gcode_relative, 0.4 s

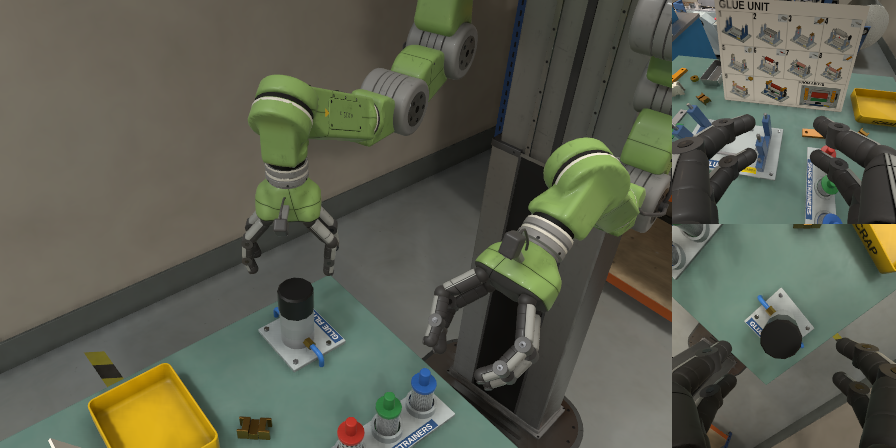R 502 -110 1036, 0 0 -100, 70 -72 0, 97, tips 18 -57 147, 18 57 147, -18 57 147, -18 -57 147. L 529 223 1119, 82 1 -57, 1 -100 0, 54, tips 18 35 147, 18 -35 146, -18 -35 146, -18 35 146. Base. Camera 957 464 1679, -54 -57 -62, -72 69 0

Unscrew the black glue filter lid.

T1 G91 G1 X2.1 Y0.2 Z-1.0 A0.0 B0.0 C0.0 S97.8
T2 G91 G1 X2.4 Y0.3 Z-1.2 A0.0 B0.0 C0.0 S54.0
